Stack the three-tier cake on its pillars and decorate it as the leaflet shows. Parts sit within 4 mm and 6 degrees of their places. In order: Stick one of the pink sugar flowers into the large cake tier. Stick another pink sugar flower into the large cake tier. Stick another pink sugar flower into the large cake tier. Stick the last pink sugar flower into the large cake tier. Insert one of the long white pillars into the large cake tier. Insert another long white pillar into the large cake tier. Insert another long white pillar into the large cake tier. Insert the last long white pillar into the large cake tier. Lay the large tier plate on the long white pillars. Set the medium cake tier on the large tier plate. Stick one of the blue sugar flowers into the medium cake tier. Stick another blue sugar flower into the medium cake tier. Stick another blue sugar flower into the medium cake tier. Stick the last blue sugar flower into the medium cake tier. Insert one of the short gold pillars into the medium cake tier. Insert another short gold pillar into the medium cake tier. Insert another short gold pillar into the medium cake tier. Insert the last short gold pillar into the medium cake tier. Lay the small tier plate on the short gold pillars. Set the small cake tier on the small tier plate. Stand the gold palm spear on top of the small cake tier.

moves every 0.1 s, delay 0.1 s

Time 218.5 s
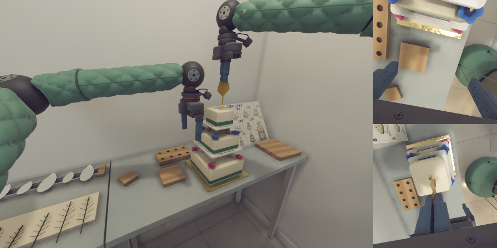C520 R538508394500600500542500409002e628478308 L505556374500600500542500409110e383513345 E504520

R500498499
R499499500
R498502503
R497505506
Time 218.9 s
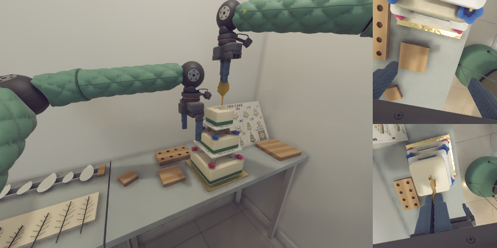C520 R538508394500600500542500409002e627478308 L505556374500600500542500409110e383513345 E504520

R497506506
R498506504
R499506501
R500505499
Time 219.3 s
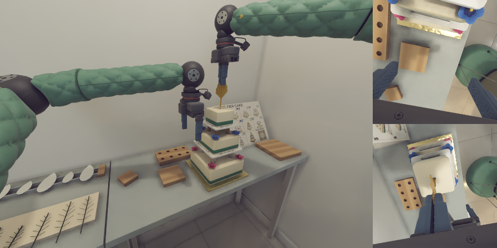C520 R537511397500600500542500409002e627479310 L505556374500600500542500409110e383513345 E504520

R500506498
R500507498
R499509499
R499510499
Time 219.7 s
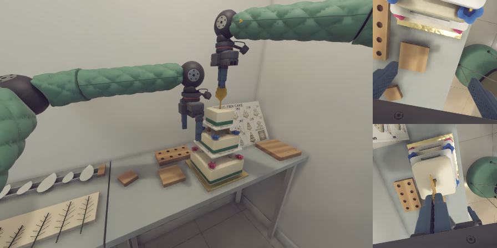C520 R537515396500600500542500409002e627481311 L505556374500600500542500409110e383513345 E504520

R499509499501500499500e496503506
R499506498501500498500
R498502498
hold
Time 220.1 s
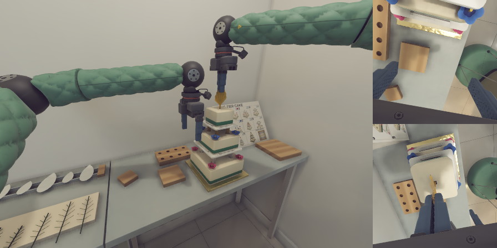C520 R536518396502600501542500409002e627481310 L505556374500600500542500409110e383513345 E504520

hold
hold
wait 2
R500498498500500500528
hold
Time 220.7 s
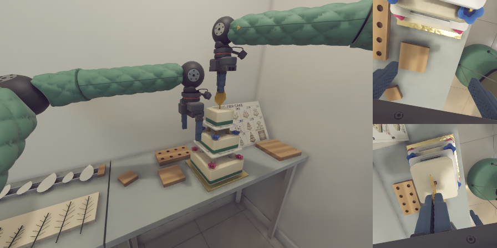C520 R536519396502600501542500409002e627481311 L505556374500600500542500409110e383513345 E504520

hold
R500499499
hold
hold
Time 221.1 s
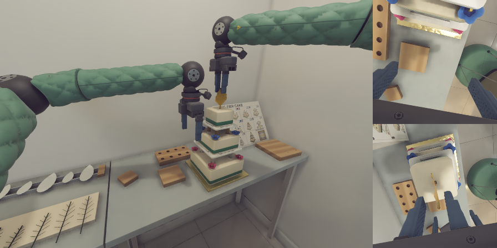C520 R536519396502600500542500409030e627481311 L505556374500600500542500409110e383513345 E504520

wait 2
R500487499 L492496490
R502475499 L483494481
R510468500500498500500 L477492475
R521469503500495500500e500500500 L475491473
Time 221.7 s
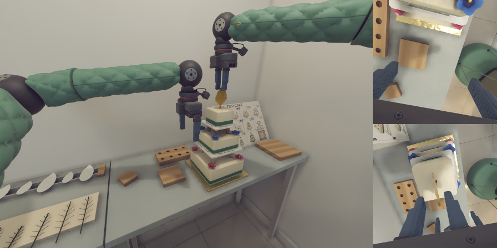C520 R537512396502600500542500409030e626479309 L500554369500600500542500409110e377513342 E504520

R537481508500493501500e510507499 L475491473
R549493511500491501500e518515499 L477492474
R556500513500490501500e522519500 L481493478
R555501513500490501500e520519500 L485494483
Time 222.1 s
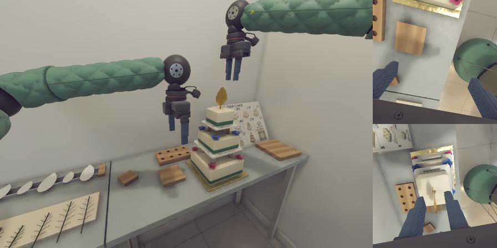C520 R553506401501600501552500415030e635482307 L491551359500600500542500409110e367513336 E504520

R549500511500491500500e516516500 L491496490
R542499509500492500500e512514501 L496498495
R530498506500494500500
R521499504500496500500
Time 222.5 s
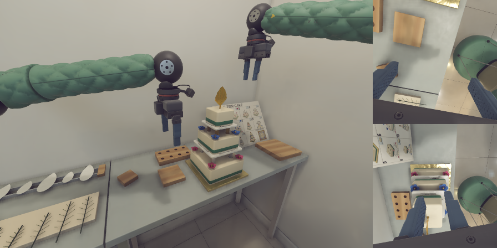C520 R572506405500600500562500422030e641487305 L487550356500600500542500409110e365513334 E504520

R510499501
hold
hold
hold
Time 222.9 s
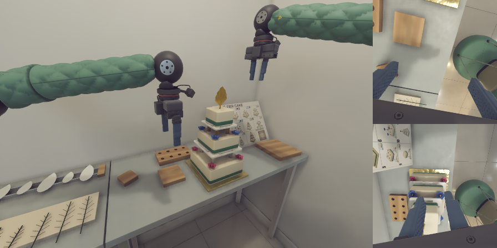C520 R576507406500600500564500423030e642488304 L487550356500600500542500409110e365513334 E504520

hold
L501499499
hold
hold
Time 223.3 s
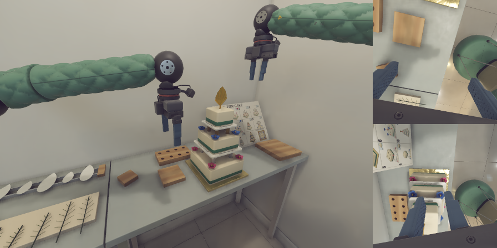C520 R576506406500600500564500423030e642488304 L488551356500600500542500409110e365513334 E504520

hold
hold
hold
hold
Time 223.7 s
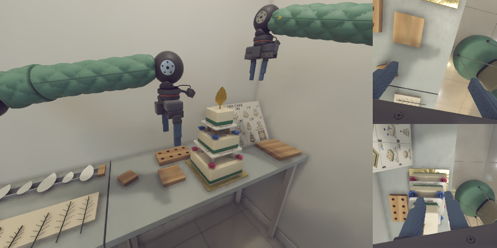C520 R576506406500600500564500423030e642488304 L488551356500600500542500409110e365513334 E504520

hold
hold
hold
hold
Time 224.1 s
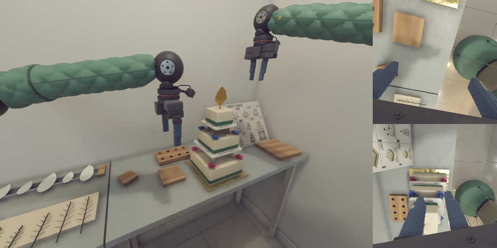C520 R576506406500600500564500423030e642488304 L488551356500600500542500409110e365513334 E504520

done
